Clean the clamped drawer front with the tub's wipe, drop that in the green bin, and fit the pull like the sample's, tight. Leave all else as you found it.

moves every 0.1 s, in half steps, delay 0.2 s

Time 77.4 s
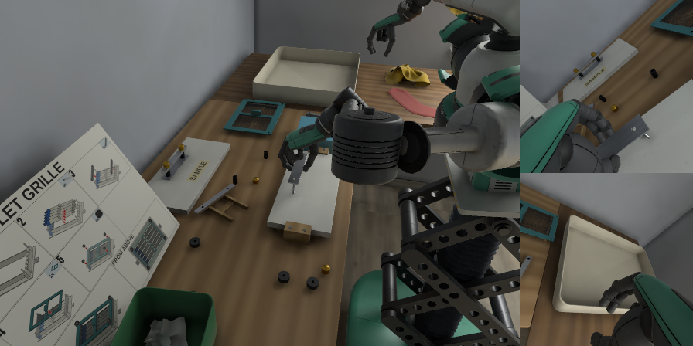C535 R604603585500600500426500568034t515522624i524572625m507571625r490540566l478539560e699560530 L525638456497600498596502472022t515472624i524435626m507435625r490457556l478459551e537569368

hold
hold
L500510507490500499500
L500518512482498497500
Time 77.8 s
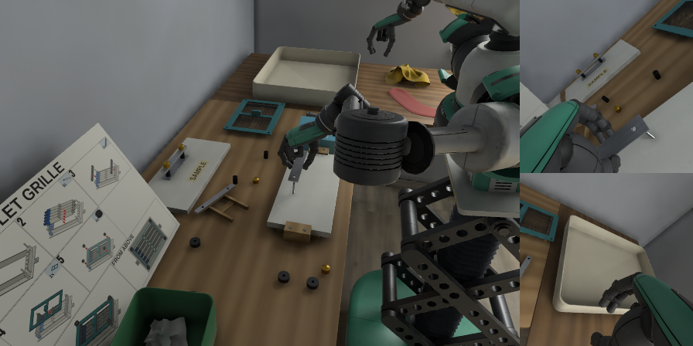C535 R604603585500600500426500568034t515522624i524572625m507571625r490540566l478539560e699560530 L525637455497600498596502472022t515472624i524435626m507435625r490457556l478459551e538568366

L503520512485498498500e490496541
L501516509490500499500
L500512504
L500512500
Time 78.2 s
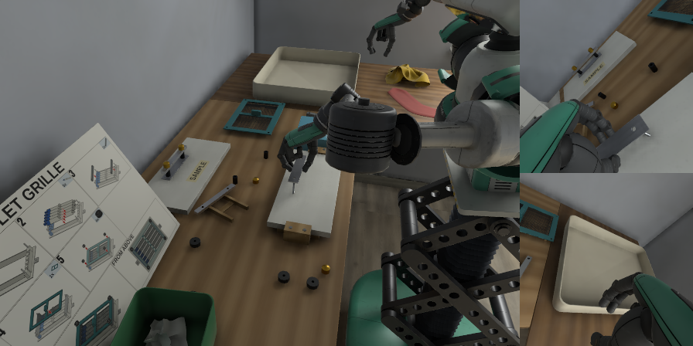C535 R604603585500600500426500568034t515522624i524572625m507571625r490540566l478539560e699560530 L525640457499599489596498472022t515472624i524435626m507435625r490457556l478459551e536568372

hold
L500504500
hold
L499500498
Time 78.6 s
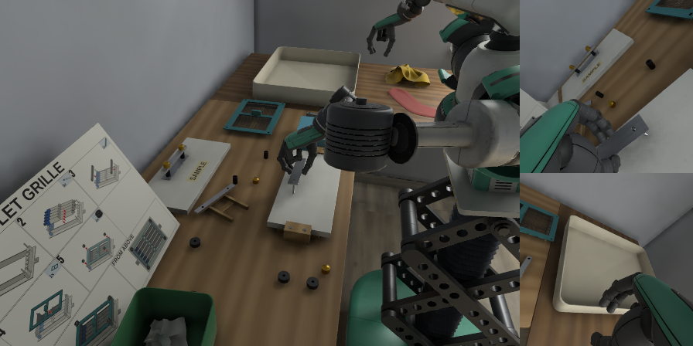C535 R604603585500600500426500568034t515522624i524572625m507571625r490540566l478539560e699560530 L525642457499599487596498472022t515472624i524435626m507435625r490457556l478459551e536569374

L501500497
hold
L502500499
L503500501
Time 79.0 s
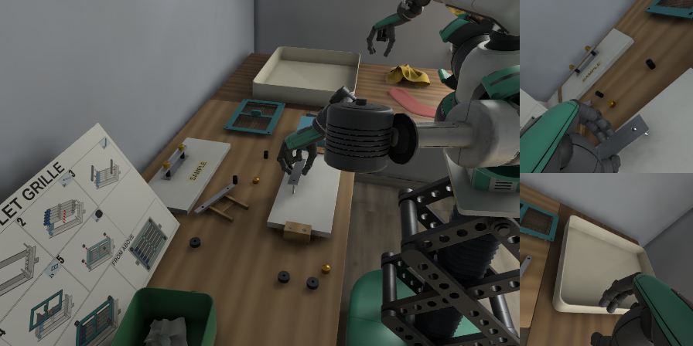C535 R604603585500600500426500568034t515522624i524572625m507571625r490540566l478539560e699560530 L525642457499599487596498472022t515472624i524435626m507435625r490457556l478459551e536569374

hold
L501500502
L499500503
hold
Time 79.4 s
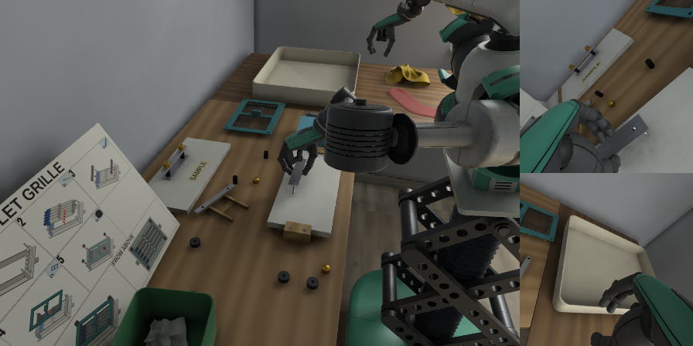C535 R604603585500600500426500568034t515522624i524572625m507571625r490540566l478539560e699560530 L525642457499599487596498472022t515472624i524435626m507435625r490457556l478459551e536569374

L498498501
L497498499
L499500498
L501500497
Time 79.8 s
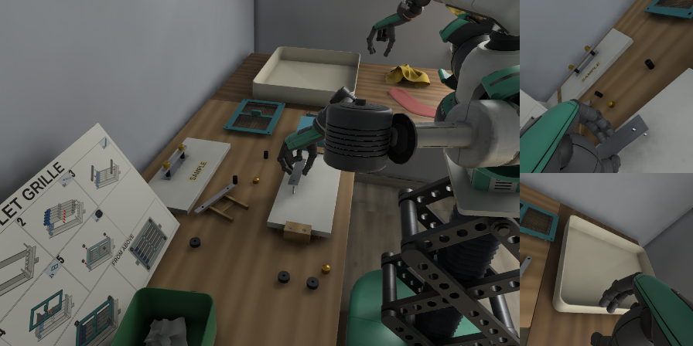C535 R604603585500600500426500568034t515522624i524572625m507571625r490540566l478539560e699560530 L525642457499599487596498472022t515472624i524435626m507435625r490457556l478459551e536569375

hold
L500500500
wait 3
L502516499
L502530499
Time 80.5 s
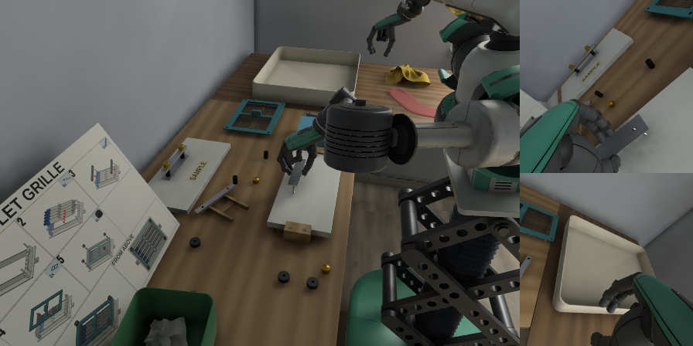C535 R604603585500600500426500568034t515522624i524572625m507571625r490540566l478539560e699560530 L525643457499599487596498472022t515472624i524435626m507435625r490457556l478459551e536569374

L500534500
L498528501t501493499i500503499
L500518500t500498500i500501500m500501500
L502508499t500501500i500499500m500499500
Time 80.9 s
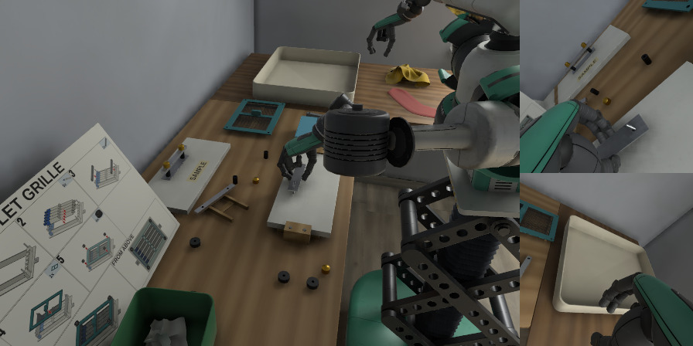C535 R604603585500600500426500568034t515522624i524572625m507571625r490540566l478539560e699560530 L525648457499599487596498472022t515472624i524435626m507435625r490457556l478459551e536572375

Li500497500m500498500
Lt500501499i500497500m500497500
Lt500501500i500496501m500497500
Lt500505500i500491501m500494500r500501501l500501501
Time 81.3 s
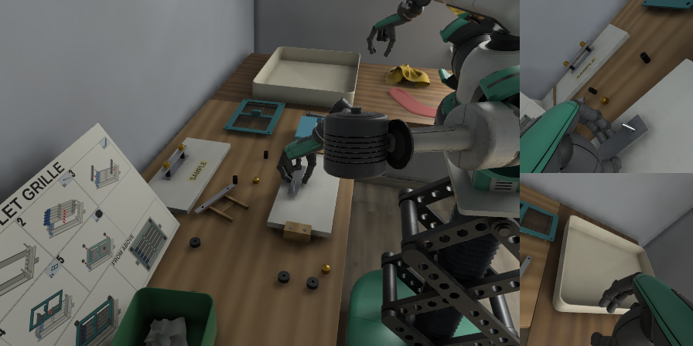C535 R605603585500600500426500568034t515522624i524572625m507571625r490540566l478539560e699560530 L525649457498599488596499472024t515474625i523435625m507434625r490457556l478459551e536573375

Lt500506500i501488501m500494500r500503503l501502503
Lt500504500i501487501m500496500r500502506l501501505
Lt500501500i501488501r500501504l500501503
Li501490501r500500503l500500502
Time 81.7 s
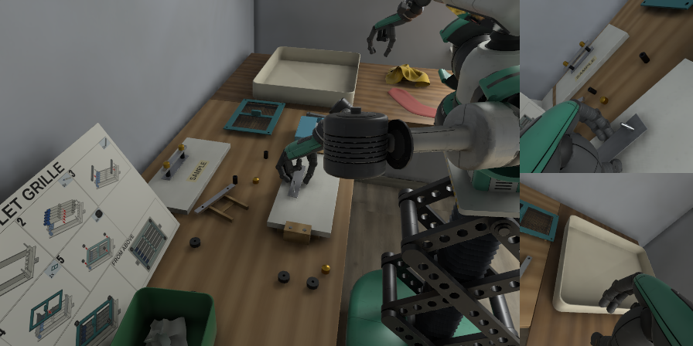C535 R605603585500600500426500568034t515522624i524572625m507571625r490540566l478539560e699560530 L525649457498599488596498472033t515479625i523433625m507428625r490459557l478460552e536573375

Li501491501r500500502l500500502
Lr500500502
Lr500500502
Lr500500502l500500502
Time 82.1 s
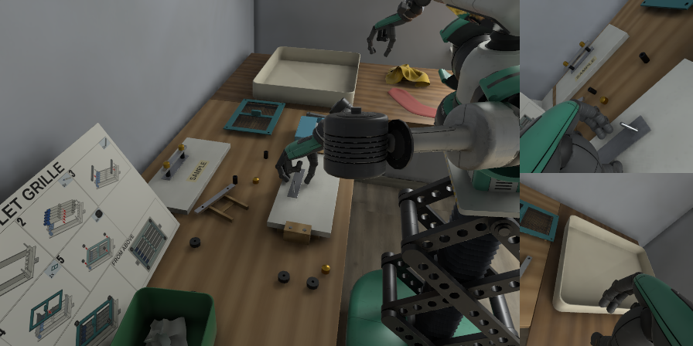C535 R605603585500600500426500568034t515522624i524572625m507571625r490540566l478539560e699560530 L525649457498599488596499472038t515480625i523426625m507427625r490460563l478461557e536573375

L497504499t500497500i501497501m500503500r500500503l501500503
L495490499t500496500i500502501m500504500r500500502e500488500
L490476499i500503501e501480497
L471470506503500498500i500506500e502482492
L452474513505500497500t500496499i500502499m500502499l500500499
L426482517506500499500t500499500i500502500m499500500
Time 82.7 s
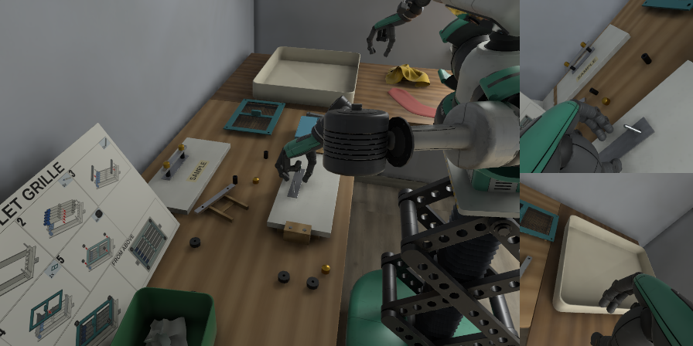C535 R604603585500600500426500568034t515522624i524572625m507571625r490540566l478539560e699560530 L524647457498599487596498472033t515476624i524427626m507430625r490460566l479461560e536571375

L407490521509500499500i500501500
L398496524509500499500e499504510
L396500525509502499500t500501500e497504518
L402502524509502499500m501500500l500500501e497508523
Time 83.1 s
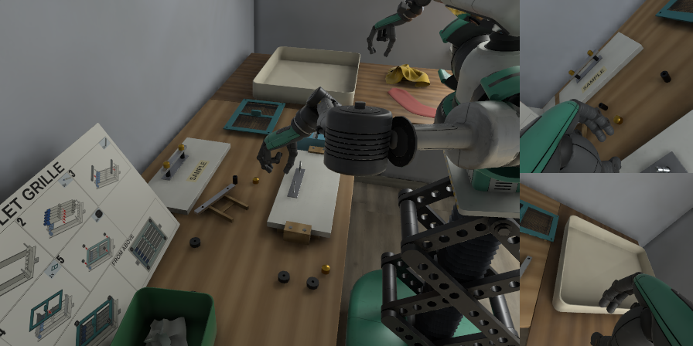C535 R605603585500600500426500568034t515522624i524572625m507571625r490540566l478539560e699560530 L510643460500600492596498472029t515475624i524430626m506431625r490460566l479461559e536571374

L415506521509500499500e497516523
L435502516507500500500e498512520
L457504510505500501500e498510515
L477502505
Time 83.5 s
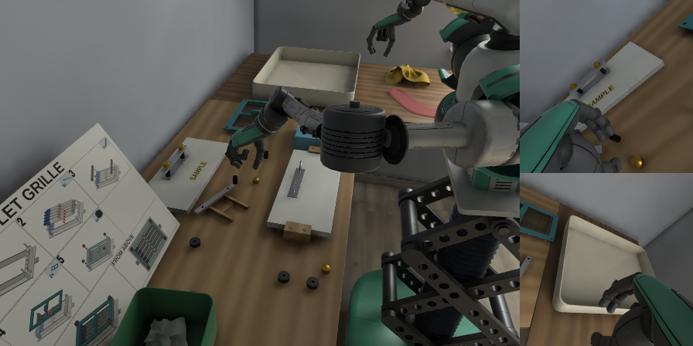C535 R604603585500600500426500568034t515522624i524572625m507571625r490540566l478539560e699560530 L489644465501600498596498471030t515476624i524431625m506431625r490460566l479461560e535572379

L492500502
hold
hold
L501516495t500497500i500503500m500502500
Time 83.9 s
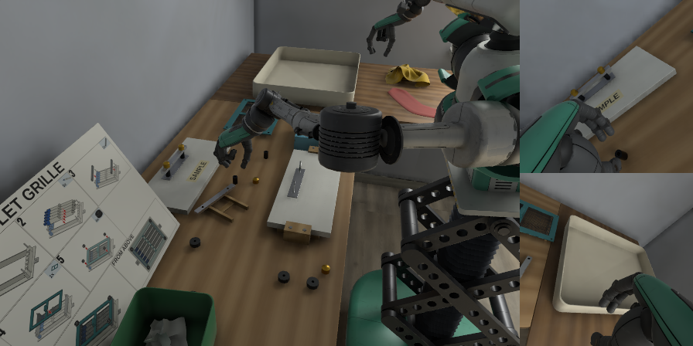C535 R604603585500600500426500568034t515522624i524572625m507571625r490540566l478539560e699560530 L483644467501600500596499471030t515476624i524431625m507431625r490460566l479461560e535574381

L501532490i500502500m500501500l500500499
L500542493t500494499i500503499m500503499r500500497l500500498
L499542498t500499500i500501500m499500500r499500500l501500500
L501534502t500496499i500502500m500502500r500500499l501500500
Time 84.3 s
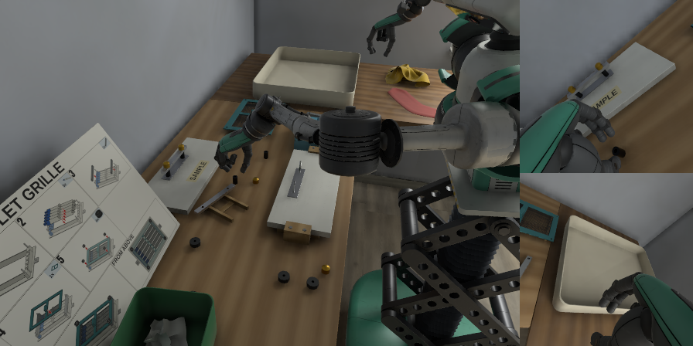C535 R604603585500600500426500568034t515522624i524572625m507571625r490540566l478539560e699560530 L484649466501600500596499471026t515473624i524433625m507432625r490460566l478461559e535575381

L502522499t500501501i500501501m500501501r500500501l500500501
L501510497t500498500i500501500m500501500
Lt500501500m500501500r500500501
L500500500t500501500
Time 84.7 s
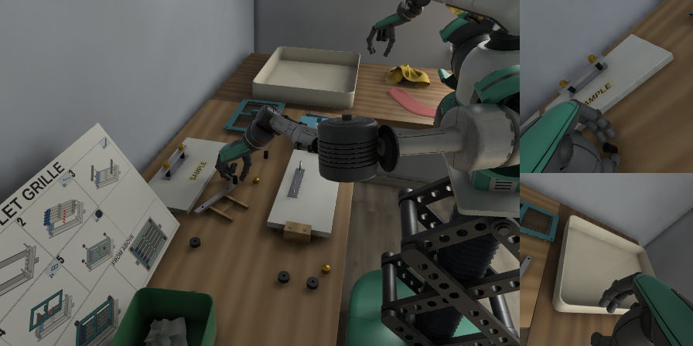C535 R604603585500600500426500568034t515522624i524572625m507571625r490540566l478539560e699560530 L484655466501600500596499471022t515471624i524435626m506434625r490460565l479461559e535579382

Lt500498500i500503500m500502500
Lt500496500i500505500m500505500
Li500505500
Lt500496500i500505500m500505500
Lt500497500i500505500m500505500
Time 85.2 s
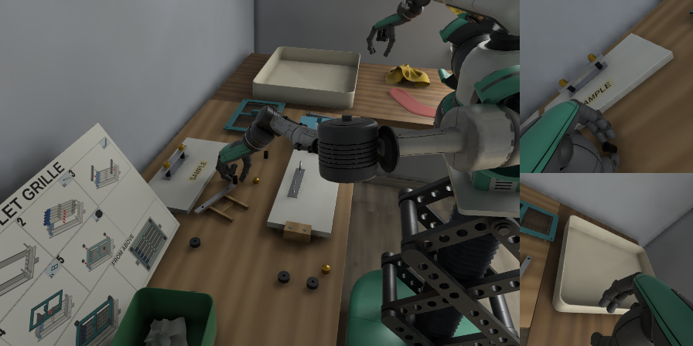C535 R604603585500600500426500568034t515522624i524572625m507571625r490540566l478539560e699560530 L484655466501600500596499471017t515469624i524438625m506437625r490460566l478461560e535579382

Lt500497500i500505500m500505500
Lt500501500i500505500m500500499
Li500506500m500499500
Lt500496499i500501499m500503499
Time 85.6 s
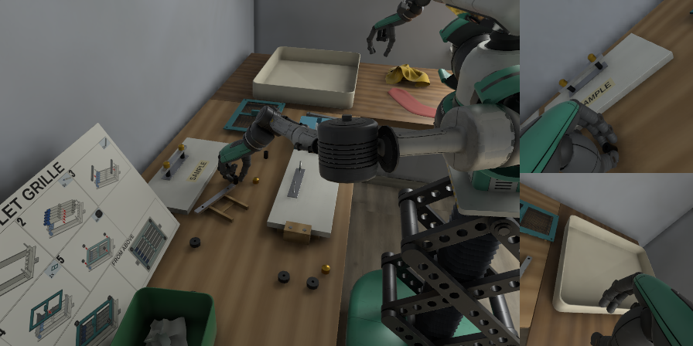C535 R604603585500600500426500568034t515522624i524572625m507571625r490540566l478539560e699560530 L484655466501600500596499471008t515466624i524444626m506442626r490460566l478461560e535579382

Lt500493499i499501499m500505499r500500497l501500498
Lt500494499
Lt500496499r500500497l501500497
Lr500499497
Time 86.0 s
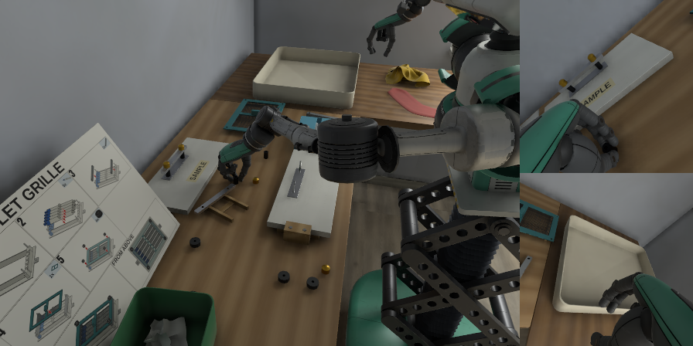C535 R604603585500600500426500568034t515522624i524572625m507571625r490540566l478539560e699560530 L484655466501600500596499471005t515465624i523448625m507442625r490460565l479461559e535579382

Ll500500498
Ll500499498
L500496500
L503482498
L512468493e499476487
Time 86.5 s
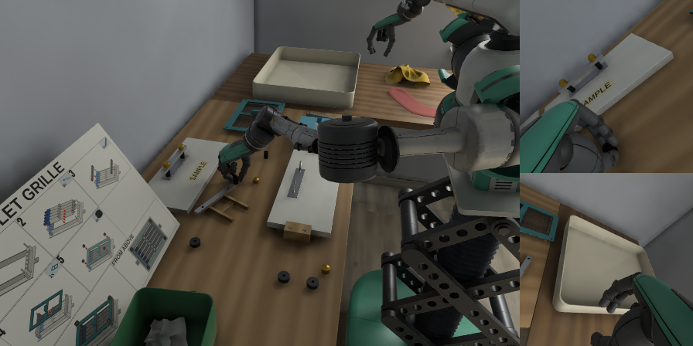C535 R604603585500600500426500568034t515522624i524572625m507571625r490540566l478539560e699560530 L484655466501600500596499471005t516465624i523447625m507442626r490459561l479460555e535579382

L531458481
L551454472
L570452460499500498500
L583456452t499496499
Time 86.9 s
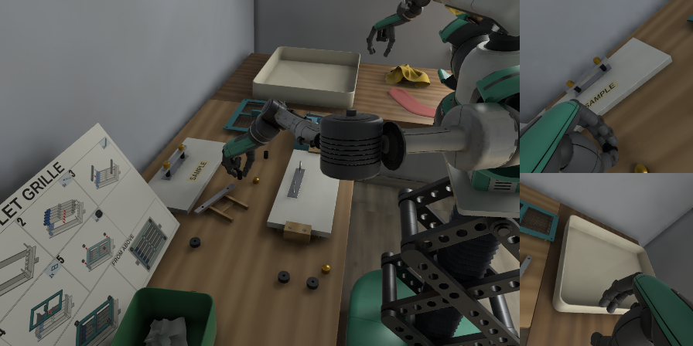C535 R604603585500600500426500568034t515522624i524572625m507571625r490540566l478539560e699560530 L487650464501600500596499471005t516465624i523447625m507442626r490459561l479460555e535576378

L590460448t499495498r500499499e520474432
L590462448t499494498i500501499m499505498l500500499e523474437
L585466451r500499499e523480442
L576472459498500497500t500495499e520486453
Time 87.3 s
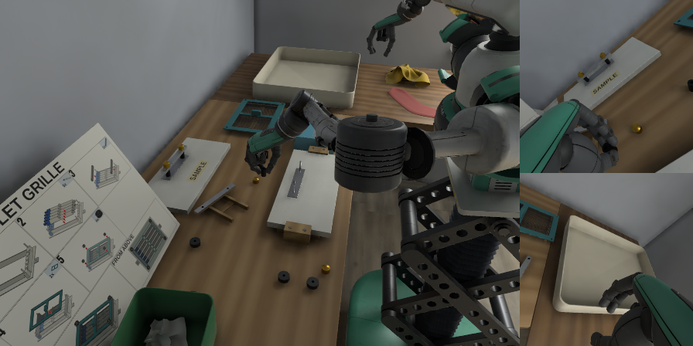C535 R604603585500600500426500568034t515522624i524572625m507571625r490540566l478539560e699560530 L505639453501600500596499472005t515465624i523447625m507442626r490459560l479460555e538571365

L558482468e516492465
L539486479e512492477
L521494488
Lt499496499i500499500
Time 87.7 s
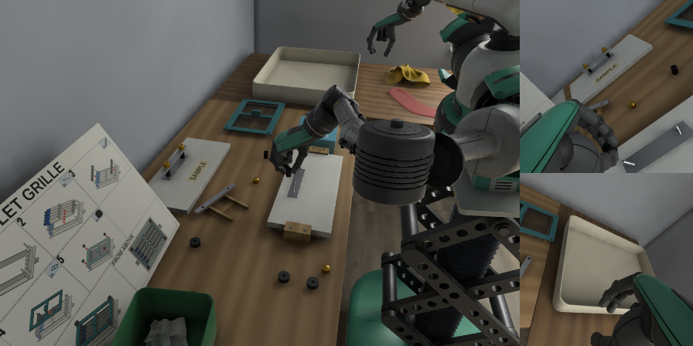C535 R605603585500600500426500568034t515522624i524572625m507571625r490540566l478539560e699560530 L519634445502600500596498472005t515465624i523448624m506442626r490458560l479460554e543567355

Lr500501500
Li500500501l500500501
L501500502
L505510504499498503500
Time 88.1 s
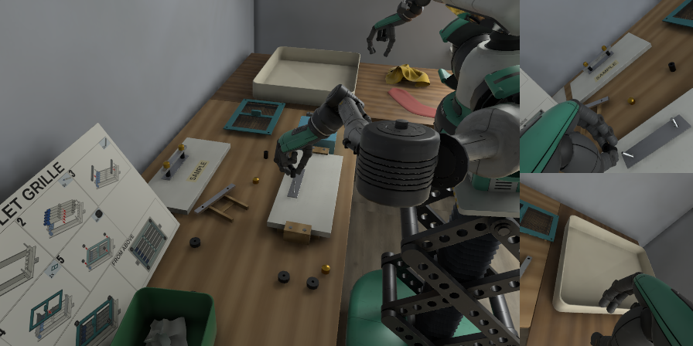C535 R604603585500600500426500568034t515522624i524572625m507571625r490540566l478539560e699560530 L521633445502600500596498472005t515465624i523447624m506442626r490458560l479460554e543567353

L508518505498498508500
L508518505
L505512504
L500512500
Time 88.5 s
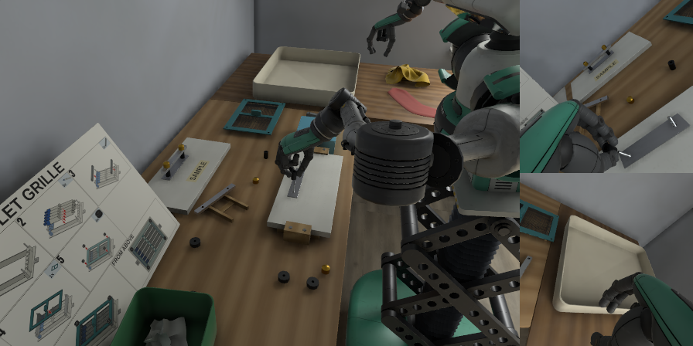C535 R604603585500600500426500568034t515522624i524572625m507571625r490540566l478539560e699560530 L522636445499600499596501472005t515465624i523447625m506443626r490459560l478460555e542568355

L499512498
L500510500
L500510500
hold
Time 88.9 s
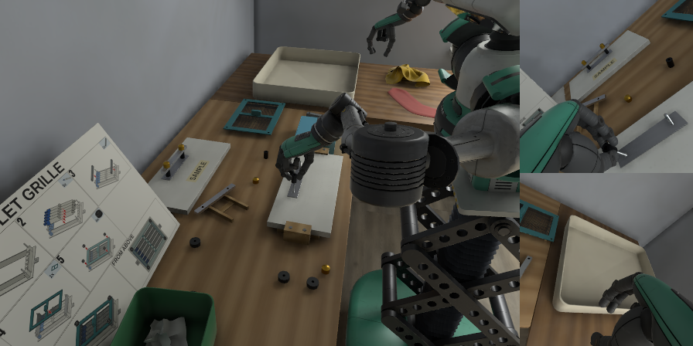C535 R604603585500600500426500568034t515522624i524572625m507571625r490540566l478539560e699560530 L522638445499600499596501472005t515465624i523448625m506443626r490459560l478460555e542569356

hold
hold
L500516500
L500532500
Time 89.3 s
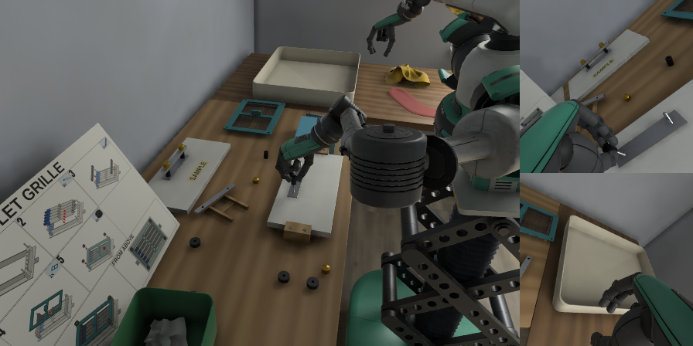C535 R604603585500600500426500568034t515522624i524572625m507571625r490540566l478539560e699560530 L522640446499600499596501472005t515465624i523448625m506443626r490459560l478460555e542570356

L500538500
L500532500t499497499m500503499e496510509
L500520500501498502500t500499500m500501500
Lt500501500i500499500m500499500
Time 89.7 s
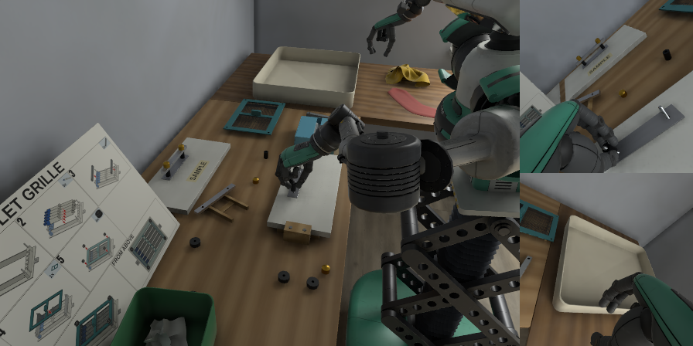C535 R604603585500600500426500568034t515522624i524572625m507571625r490540566l478539560e699560530 L522646446499600498596501472005t515465624i523448625m506443626r490459560l478460555e541573357

L502502499500500500500t500501500i500498500
Lt500502500i500497500m500498500
Lt500502500i500497500m500497500
Lt500505500i500493500m500494500r500500501l500500501
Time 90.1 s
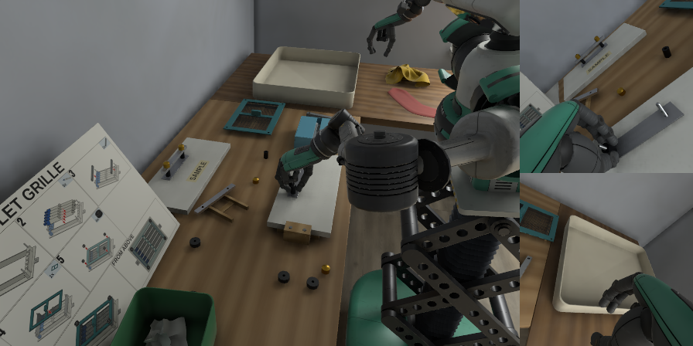C535 R605603585500600500426500568034t515522624i524572625m507571625r490540566l478539560e699560530 L522648446498600499596501473008t515467625i523446625m506441626r490459560l478460555e541573357

Lt500510499i500486500m500490499r500500502l500500502
Lt500507499r500500503
Lt500504500m500496500r500500503l500500502
hold
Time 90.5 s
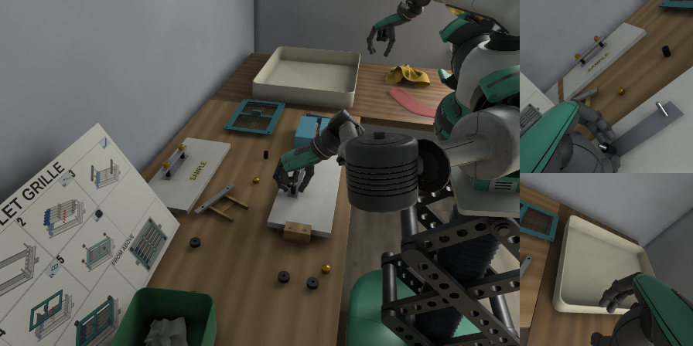C535 R604603585500600500426500568034t515522624i524572625m507571625r490540566l478539560e699560530 L522648446498600499596501473025t515474624i523435625m506433625r490459561l478460556e541573357

Lr500500502l500500501
Ll501500501
Lr500501502l501501502
Ll500501501
Ll500501501
hold
R498500497t500502500i500498500m500498500 L500496500t500501500i501498500m500498500
R485506486500498500500t500505500r500500499l501500499 L501484497
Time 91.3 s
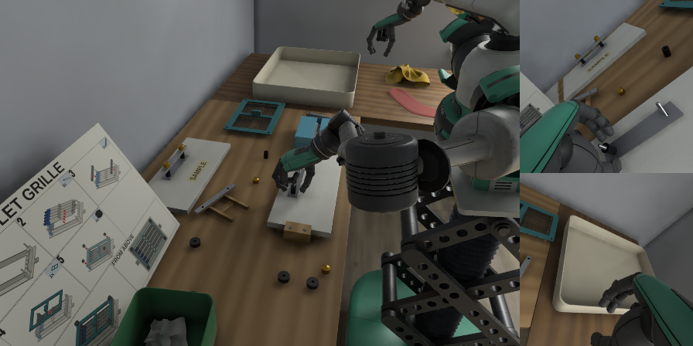C535 R604603585500600500426500568034t515522624i524572625m507571625r490540566l478539560e699560530 L522648446498600499596501473030t515476624i523431625m506431625r490460566l478461559e541573357

R466512471500496500500t500502500i500498500r500500499l501500500 L499472491500498500500i500498500
R447520455500492500500t500505499i500497499m499498499l500500499 L495466473500496500500t500501500
R433526443500490500500t500499500i500499500m499500500r500500501l500500501 L493466453500496500500
R423530434500490500500l500500501 L488466430502494499500
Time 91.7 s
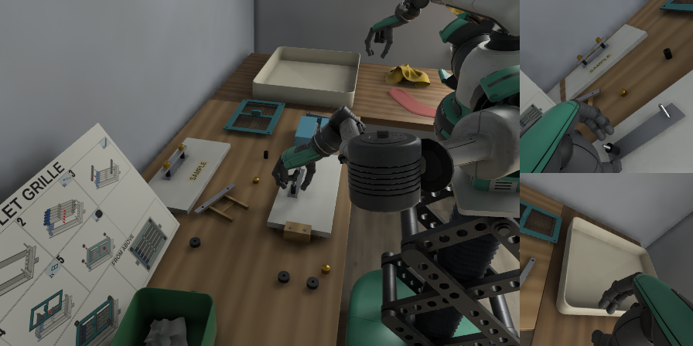C535 R601605582500600500425500567029t515525624i524570625m507570625r490540566l479539559e698559532 L522645445498600499596501473033t515477624i524429625m506429626r490460566l478461560e542572356

R420532429500490500500e453502558 L486466415501492497500e558486418
R419532427500488500500e446512565 L485466406499490498500e568490415
R418532430500488500500l500500499 L486466403500492500500e580500416
R418532430500490500500r500500499 L485468402500492500500e588508421
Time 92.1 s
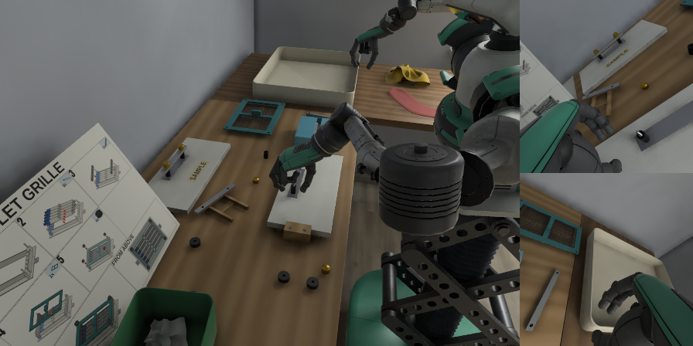C535 R586611568500600500421500561029t515525624i524569625m506569625r490540567l479539560e690558542 L520637431499600499597501478034t515478624i523428625m506429626r490460566l478461560e550570342

R418534430501490502500 L485472402499490498500
R418534430501488502500 L485474402499490498500
R418532430500488500500 L484474400499490498500
R418532430500488500500 L486474399502492499500
